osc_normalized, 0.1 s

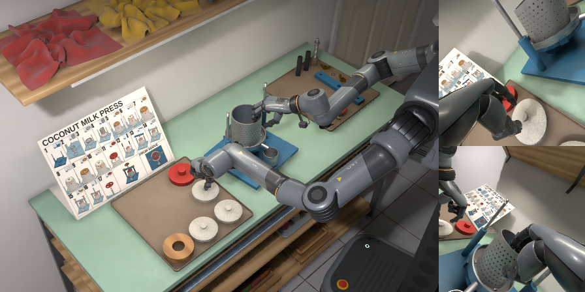R 575 142 953, 42 12 -90, 86 27 44, 27, tips 17 25 123, 25 68 124, 6 68 125, -13 40 66. L 628 414 848, 8 6 -99, -86 50 -4, 18, tips 17 -23 123, 26 -70 125, 6 -44 75, -13 -40 67. Base. Camera -144 1377 2236, 42 -57 -70, -81 -59 0

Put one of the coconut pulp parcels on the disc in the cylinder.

[0.000, 0.000, 0.018, 0.000, 0.000, 0.000, 0.44, 0.000, 0.000, 0.000, 0.000, 0.000, 0.000, 0.000, 0.000, 0.000, 0.000, 0.000, 0.000, -0.002, -0.001, -0.026, -0.001, 0.000, 0.007, 0.63, 0.000, 0.000, 0.000, 0.000, 0.000, 0.000, 0.000, 0.000, 0.000, 0.000, 0.000, 0.000, 0.000, 0.000, 0.000]
